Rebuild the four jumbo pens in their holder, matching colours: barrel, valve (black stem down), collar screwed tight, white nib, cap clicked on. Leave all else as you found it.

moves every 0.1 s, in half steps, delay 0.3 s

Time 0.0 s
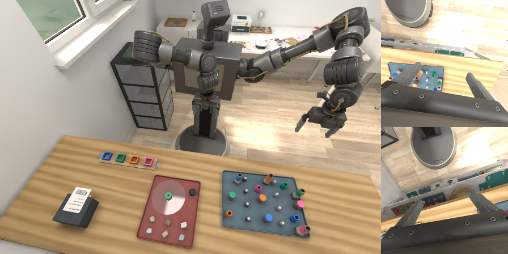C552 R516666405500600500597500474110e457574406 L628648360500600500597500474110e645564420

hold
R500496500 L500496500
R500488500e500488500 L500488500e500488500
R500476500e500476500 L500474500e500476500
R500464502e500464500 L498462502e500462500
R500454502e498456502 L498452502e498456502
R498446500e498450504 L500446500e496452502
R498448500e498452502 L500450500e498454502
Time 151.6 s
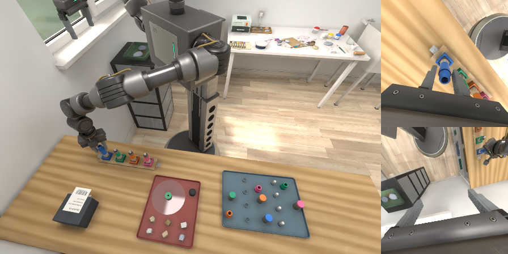C552 R382574445494600507477505403110e390501505 L380688366500600500590500543037e435589362

L500500500500426500500
L502500500500444500500
L500498500500466500500
L500500500
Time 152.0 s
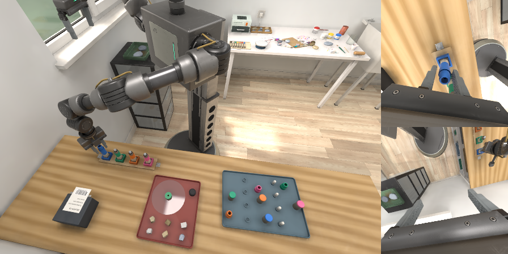C552 R382574445494600507477505403110e390501505 L380688366500600500556500583037e436593362

L500500500500496500500
hold
L500500500500500500463
hold
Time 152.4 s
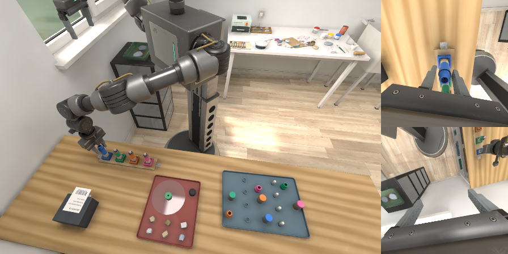C552 R382574445494600507477505403110e390501505 L380688366500600500543500590037e436594362

hold
hold
hold
hold
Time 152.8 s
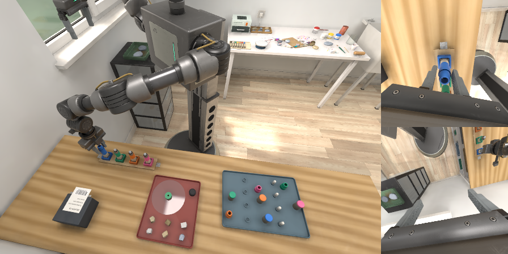C552 R382574445494600507477505403110e390501505 L380688366500600500543500590028e436594362

L502498500500518500500
L502498500500550500500
L500500500500578500500
L500500500500590500500
L500500500500572500500
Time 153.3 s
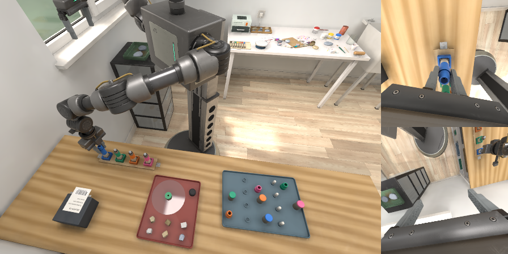C552 R382574445494600507477505403110e390501505 L380688366500600500549500587028e436593362

L500500498500538500500
hold
hold
L500498498500502500516
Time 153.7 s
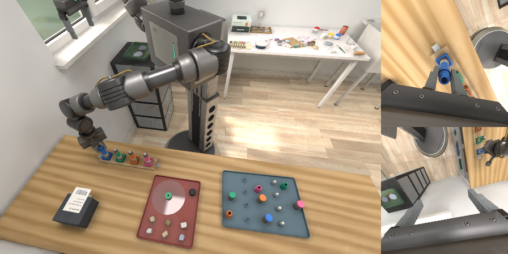C552 R382574445494600506477505403110e390501505 L380688366500600500586500552028e435590363

hold
hold
hold
hold
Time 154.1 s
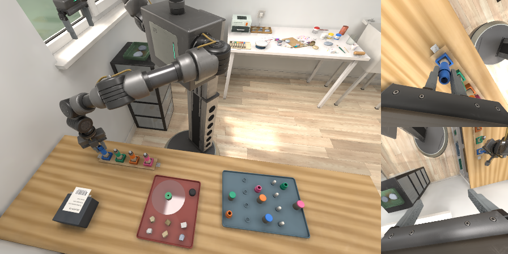C552 R382574445494600507477505403110e390501505 L380688366500600500587499550031e435590363

hold
L500480502
L500456500
L504432498
L516428498500498500500
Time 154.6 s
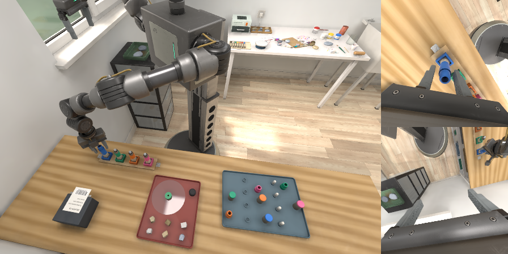C552 R382574445494600507477505403110e390501505 L380688366500600500587500550043e435589362

L547446493500492500500
L582472487500486500500
L609496480500482500500
L615504479500480500500
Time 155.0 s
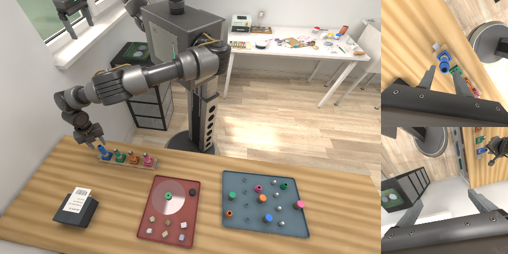C552 R382574445494600506477505403110e390501505 L382675366500600500586500550043e439578355

L621510479500478500500
L619510481502478498500
L621510481502478498500
L619508481500480498500
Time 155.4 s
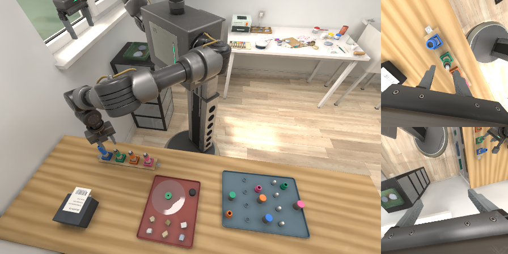C552 R382574445494600507477505403110e390501505 L402674362499600499579501561043e453576335

L621508479500480498500
L619510479500480498500
L619510479500478500500
L621510479500478500500
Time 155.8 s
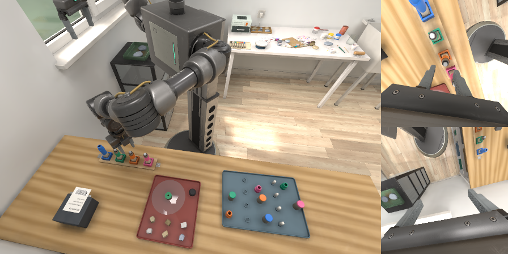C552 R382574445494600506477505403110e390501506 L426675358500600500570501572043e469578322

L619508477500478498500
L618508473500480498500
L613508464500480498500
L610510454500480500500
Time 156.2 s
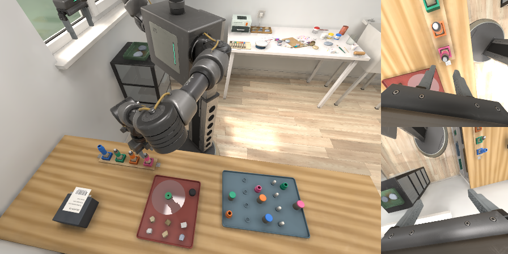C552 R382574445494600506477505403110e390501506 L450677353499600500558501581043e489580312

L603510443500480500500e639504483
L602510437500480500500e644498492
L601508439500478500500
L607508446500478500500
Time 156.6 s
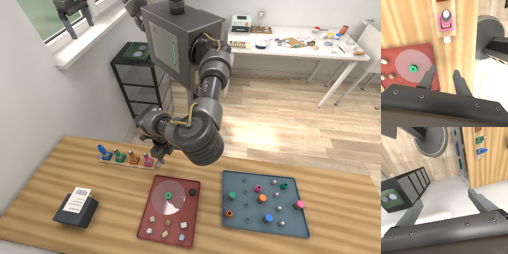C552 R382574445494600506477505403110e389501506 L472679345499600500546501589043e514582306

L612506454500480498500
L613506464500480498500
L616506473500480500500
L617508481500478500500
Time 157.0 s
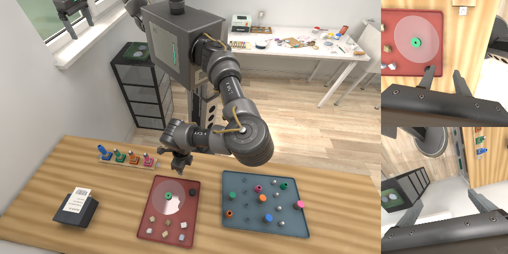C552 R382574445494600507477505403110e390501506 L493681333499600500532500595043e544583309

L620508491500478500500
L621506499500478500500
L622506510498480500500
L619508517498480498500
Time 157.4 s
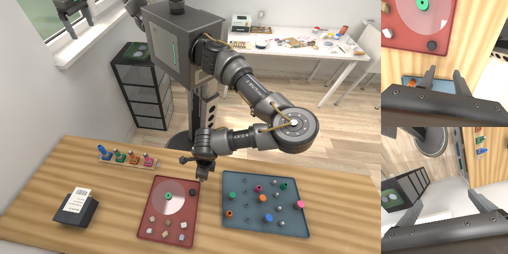C552 R382574445494600507477505403110e390501506 L516682327500600500519500598043e573585321

L618508523500480498500
L616508523500478500500
L617508517500478500500e577498617
L620508509500478500500
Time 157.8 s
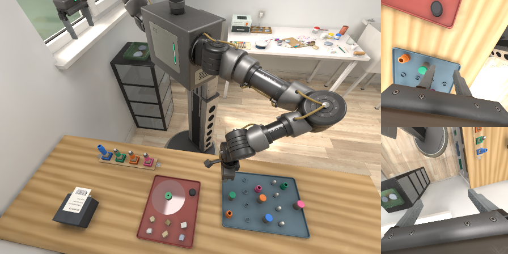C552 R382574445494600507477505403110e390501506 L540684329500600500504500600043e595586341

L619510497500480500500
L618510487500480498500e532494574
L617508481500480498500e523496561
L617508479500478500500e517498550
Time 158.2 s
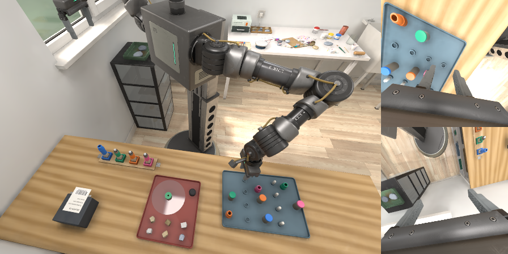C552 R382574445494600506477505403110e390501505 L564685331499600500489500599043e608585363

L619508479498478500500e511494531
L615510479498480498500e506498521
L605512482500484498500e501502508
L584514485500488500500e500508498
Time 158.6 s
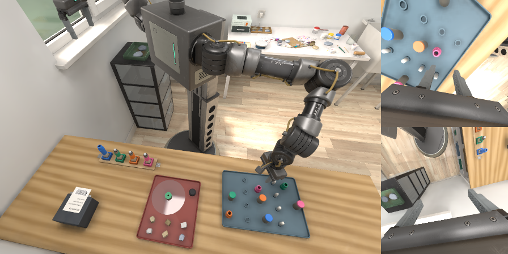C552 R382574445494600507477505403110e389501505 L587687327499600500475499597043e612584373

L555522490
L529526493
L510520497
L502512500
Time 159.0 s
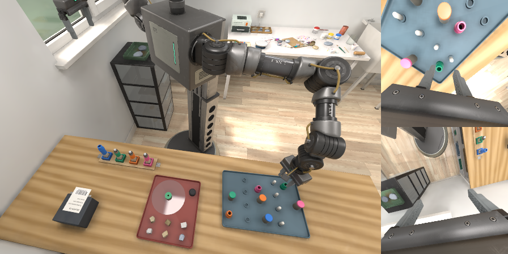C552 R382574445494600506477505403110e390501506 L607690324499600500465499594043e612585373

hold
hold
hold
L500516502
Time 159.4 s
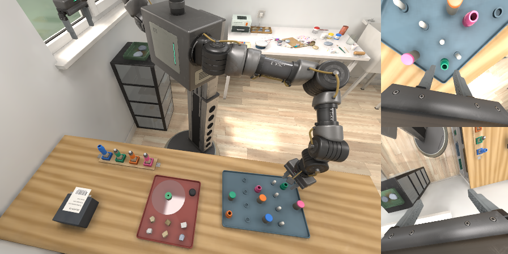C552 R382574445494600507477505403110e390501505 L609693323500600500465500594043e612587372

L500532502
L500546500
L500550498e493538491
L498546498
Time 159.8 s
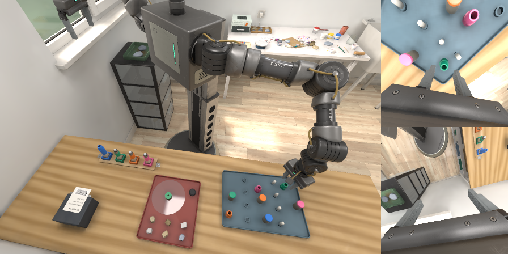C552 R382574445494600506477505403110e390501505 L609697324500600500465500594043e612589372

L498536500
L500520502
L500510502
hold
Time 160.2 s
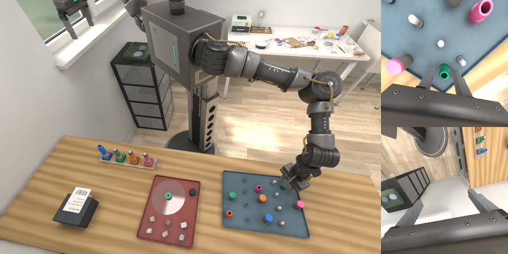C552 R382574445494600507477505403110e390501506 L609705323500600500465500594043e610595370

L500502500
hold
L500500500500500500460
L500498500500500500460
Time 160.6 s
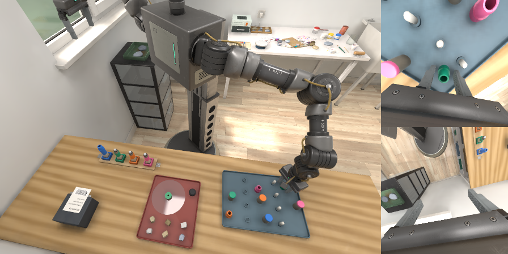C552 R382574445494600506477505403110e390501505 L609707323500600500465500594043e610596369

L500498500500500500460
hold
L500500502500500500470
hold
hold
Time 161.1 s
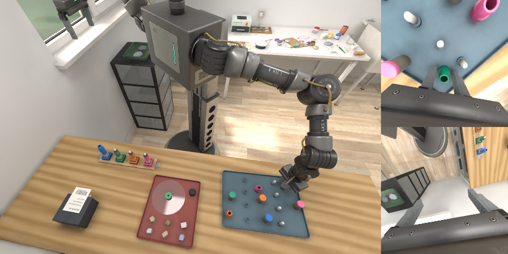C552 R382574445494600507477505403110e390501505 L609707323500600500465500594028e610596369

L500500500
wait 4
L500480500
L500456500
L500426500e512454519
L496412502500498500500
L471420505500494500500
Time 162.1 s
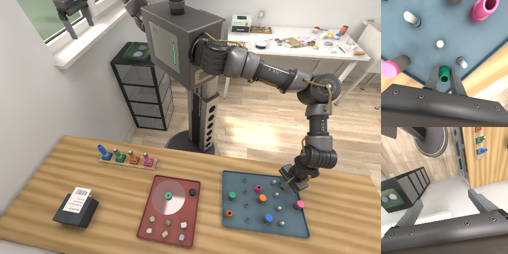C552 R382574445494600507477505403110e390501505 L609705323500600500465500594027e611593370

L442444512500490500500
L412470514500484500500
L393484518500480500500e498508496
L383492519502478500500e496518485
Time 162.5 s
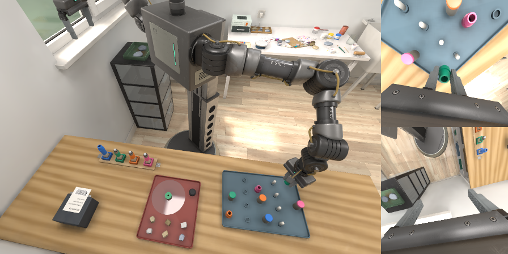C552 R382574445494600506477505403110e390501505 L606689324500600500463500593027e613584374

L381492519502478500500
L383492519502478502500
L383492519500478502500
L382494513500478502500e470512428
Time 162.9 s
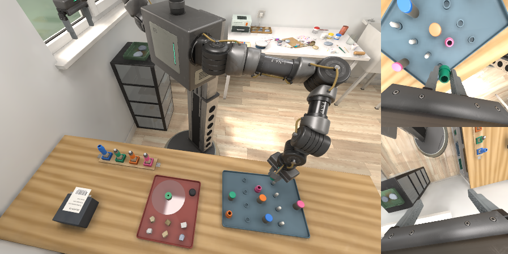C552 R382574445494600507477505403110e390501505 L585686328501600500450500587027e612586372

L382492507500478500500
L384492493500478500500e440492387
L383492483500478500500
L382494477502478500500
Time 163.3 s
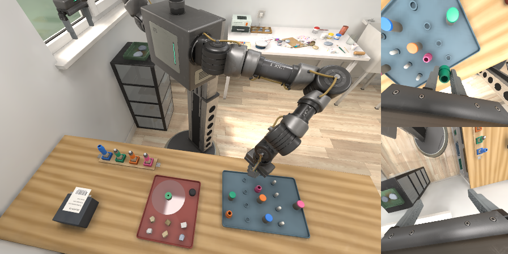C552 R382574445494600506477505403110e390501505 L561684331500600500438500579027e606588358

L382492475502478500500
L383492481500478500500
L383492489500478502500
L383492499500478502500
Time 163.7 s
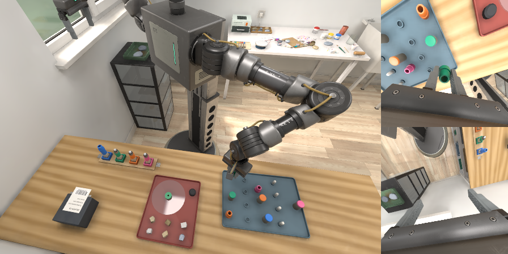C552 R382574445494600507477505403110e390501505 L538683329501600500427500569027e588586334

L382492507500478500500
L383494517500478500500e367494431
L382494525500478500500e360492440
L388492534500478500500e358492454
